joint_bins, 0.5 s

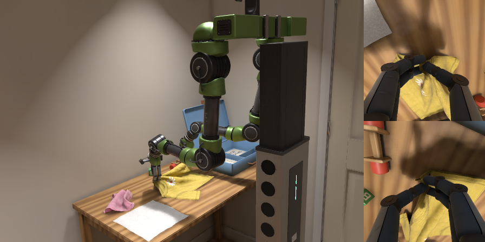R joints -10 5 88 12 -52 161, 562 -118 76, 4 1 -100, -91 -42 -4, 0, tips 0 -4 140, 12 7 144, -12 8 144. L joints -3 -3 98 17 -55 153, 519 176 82, 5 0 -100, 91 -41 4, 0, tips 0 5 140, 12 -7 143, -12 -8 144. Torso joints 745. Base. Camera -714 1196 782, 68 -69 -24, -72 -69 -5

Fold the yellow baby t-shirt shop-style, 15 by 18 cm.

125 113 182 121 101 136 0 128 128 128 128 128 128 128 128 128 127 117 171 125 110 134 0 128 128 128 128 128 128 128 128 128 128 128 128 128
